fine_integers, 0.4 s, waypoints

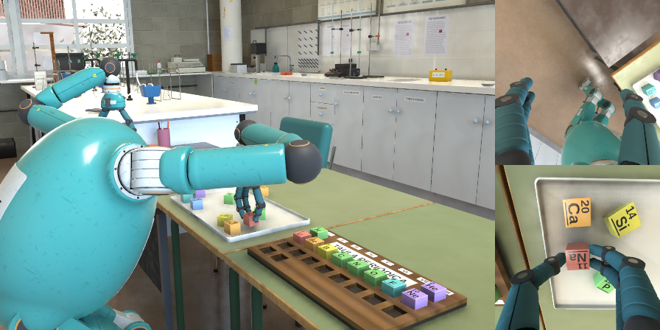R 410 -142 805, 1 0 -100, -2 100 0, 31, tips 0 -24 145, 12 24 146, -12 24 146. L 221 462 979, -1 1 -100, 69 -72 -1, 126, tips 0 75 145, 12 -74 147, -12 -74 147. Base. Camera -267 -1229 1251, 51 83 -23, 85 -53 -2
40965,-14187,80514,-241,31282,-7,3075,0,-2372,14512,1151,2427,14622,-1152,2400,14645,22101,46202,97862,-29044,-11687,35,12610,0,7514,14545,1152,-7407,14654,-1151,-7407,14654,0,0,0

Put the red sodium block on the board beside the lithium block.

40436,-15035,84514,-7,31288,35,1623,0,-1976,14409,1152,2211,14612,-1152,2074,14569,22179,46126,97833,-29045,-11687,34,12610,0,7515,14544,1152,-7407,14654,-1151,-7407,14654,-13,-17,0
